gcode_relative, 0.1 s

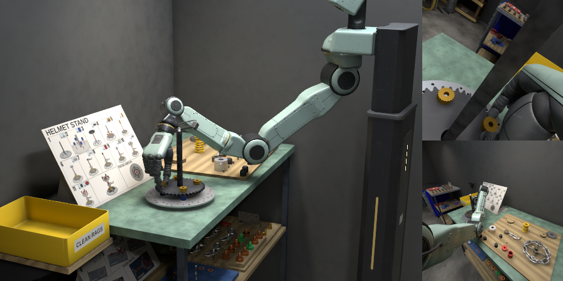R 503 541 66, -9 4 -100, -4 100 4, 10, tips 19 36 148, 21 77 149, 8 53 77, -13 50 69. Camera -607 2163 763, 47 -84 -27, -87 -49 0

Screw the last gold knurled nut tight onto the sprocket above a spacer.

G91 G1 X-0.2 Y0.4 Z-0.1 A0.0 B0.0 C6.9 S10.4
M100 (thumb) -0.1 -1.2 0.2
